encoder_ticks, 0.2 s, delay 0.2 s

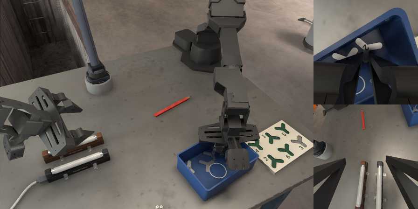R joints 32 4 109 50 66 106, 313 -142 168, -24 68 -70, 96 4 -29, 66. L joints 35 43 64 -3 80 5, 481 183 16, -7 11 -99, 52 85 5, 9. Camera 740 -198 598, -62 38 -69, 52 85 0
2415,2090,3283,2618,2796,3252,66,2449,2537,2779,2018,2958,2100,9

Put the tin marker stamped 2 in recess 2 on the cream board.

2415,2090,3283,2618,2796,3252,66,2449,2537,2736,2018,3008,2097,5
